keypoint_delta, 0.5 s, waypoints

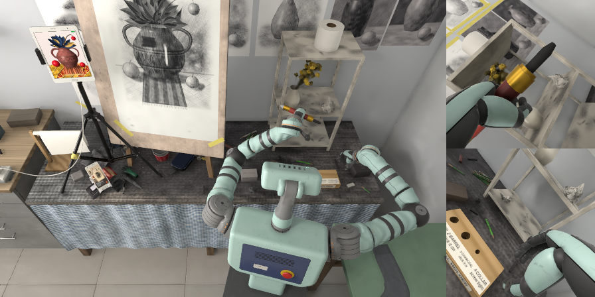R 592 1180 945, 0 100 0, -18 0 98, 35, tips 12 16 104, 20 63 105, 5 63 105. L 349 967 1042, 15 83 53, -40 54 -74, 0, tips 29 -55 86, 17 -33 55, 5 -34 54. Base. Camera 1382, 0 75 66, 100 0 0

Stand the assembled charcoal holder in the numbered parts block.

R500500500499501504500501495t500500500i500500500m500500500 L513591538629469420620475426t500499499i500492493m500492495 B500500500
